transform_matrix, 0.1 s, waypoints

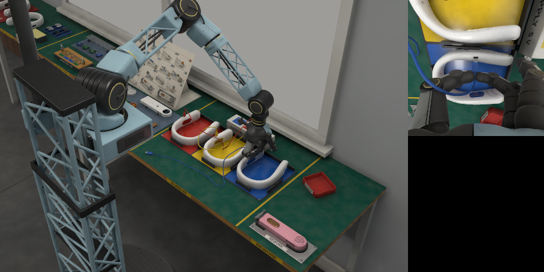R 662 -177 70, 0 2 -100, 100 3 0, 0, tips 0 -15 159, 30 94 176, 0 8 160, -30 101 174. Base. Camera -637 -1230 1489, 54 57 -62, 73 -68 0
matrix: -0.031 1.000 -0.004 0.662 0.999 0.031 0.021 -0.177 0.021 -0.003 -1.000 0.070; gripper: 0.000; thumb: 0.000 -0.015 0.159; index: 0.030 0.094 0.176; middle: 0.000 0.008 0.160; ring: -0.030 0.101 0.174
base: 0.000 0.000 0.000

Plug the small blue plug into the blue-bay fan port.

matrix: -0.035 0.999 0.000 0.663 0.999 0.035 0.022 -0.176 0.022 0.000 -1.000 0.073; thumb: 0.000 -0.009 0.156; middle: 0.000 0.002 0.157; ring: -0.030 0.107 0.170
